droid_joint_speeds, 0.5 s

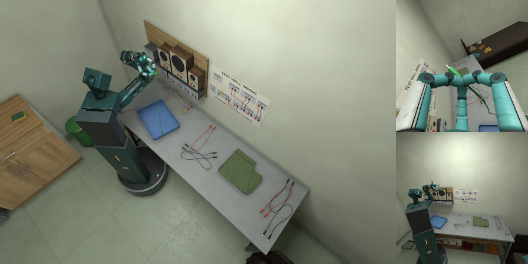R joints 37 93 118 -67 -84 114, 132 -341 715, -67 -69 -28, -27 57 -78, 0, tips 0 -5 134, 8 5 138, -8 5 138. Torso joints 555. Base. Camera -796 -681 1620, 51 4 -86, 7 -100 0

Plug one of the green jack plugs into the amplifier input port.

[-0.01, -0.01, -0.01, -0.01, 0.01, 0.01, 0.90, 0.000, 0.000, 0.000, 0.000, 0.000, 0.000, 0.000, 0.000, 0.000, 0.000, -0.008, -0.001, 0.508]
